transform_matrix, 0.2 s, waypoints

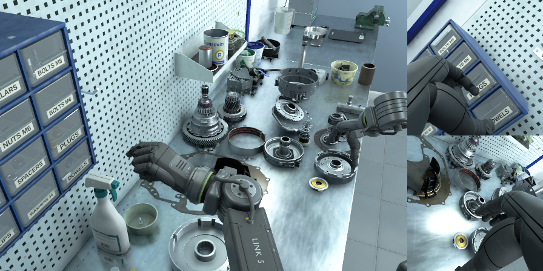R 448 8 300, 0 0 -100, 100 0 0, 81, tips 13 -10 103, 18 89 104, 3 90 105, -11 90 102, -24 88 86. L 405 539 456, 63 63 -46, -32 -32 -89, 22, tips 12 -15 104, 13 -63 105, 5 -36 62, -8 -34 55, -18 -33 50. Camera -138 622 909, 75 -30 -59, -37 -93 0
right matrix: -0.001 1.000 -0.003 0.448 1.000 0.001 -0.002 0.008 -0.002 -0.003 -1.000 0.300; gripper: 0.081; thumb: 0.013 -0.010 0.103; index: 0.018 0.089 0.104; middle: 0.003 0.090 0.105; ring: -0.011 0.090 0.102; little: -0.024 0.088 0.086
left matrix: 0.710 -0.323 0.625 0.405 -0.704 -0.324 0.632 0.539 -0.002 -0.889 -0.458 0.456; gripper: 0.022; thumb: 0.012 -0.015 0.104; index: 0.013 -0.063 0.105; middle: 0.005 -0.036 0.062; ring: -0.008 -0.034 0.055; little: -0.018 -0.033 0.050

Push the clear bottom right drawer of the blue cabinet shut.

right matrix: 0.000 1.000 -0.001 0.448 1.000 0.000 -0.002 0.008 -0.002 -0.001 -1.000 0.300
left matrix: 0.710 -0.327 0.623 0.404 -0.704 -0.332 0.628 0.537 0.002 -0.885 -0.466 0.457; thumb: 0.012 -0.014 0.105; index: 0.013 -0.063 0.106; ring: -0.008 -0.034 0.056
